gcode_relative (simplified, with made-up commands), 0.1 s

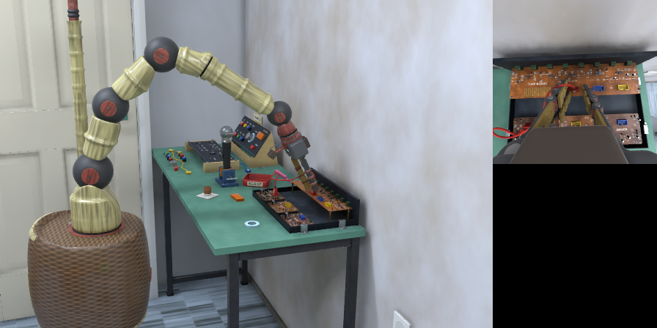R 756 20 91, 43 9 -90, 20 -98 0, 31. Base. Camera 343 -1860 707, 10 96 -27, 99 -10 0

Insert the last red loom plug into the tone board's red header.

G91 G1 X-5.2 Y-1.0 Z14.1 A-0.3 B0.1 C0.5 S31.2
